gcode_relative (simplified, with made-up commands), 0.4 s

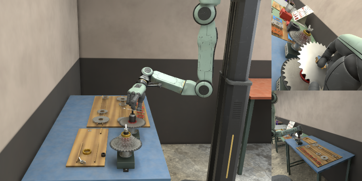R 421 150 148, 12 38 -92, 29 87 40, 22, tips 23 28 129, 23 85 130, 8 53 84, -14 49 75. Base. Camera 297 1452 678, 9 -95 -30, -99 -10 2

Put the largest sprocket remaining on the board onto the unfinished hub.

G91 G1 X0.0 Y-0.2 Z4.4 A0.0 B0.0 C0.0 S23.2
M100 (thumb) -0.2 -2.2 0.4
M100 (index) -0.4 3.4 0.4
